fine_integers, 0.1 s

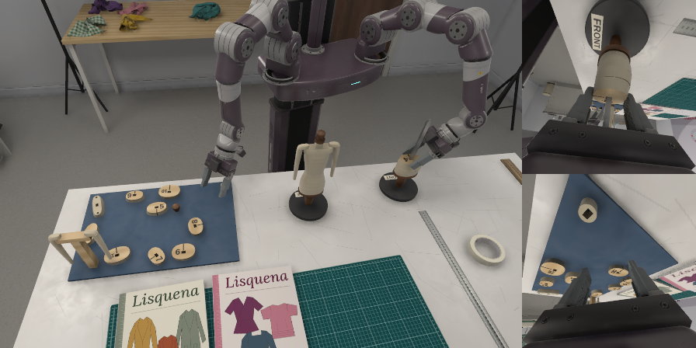R 272 -519 89, 25 -43 -86, 82 57 -5, 68. L 442 145 158, -16 -65 -75, 97 -24 1, 55. Base. Camera 1032 -646 975, -63 25 -73, 36 93 1
27163,-51903,8946,12147,23782,-3881,6779,44234,14546,15777,20366,15847,-7701,5466,0,0,0

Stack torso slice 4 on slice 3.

26506,-59303,9385,14984,21386,-5520,6778,44127,14482,15644,20374,15857,-7737,4989,-10,4,4
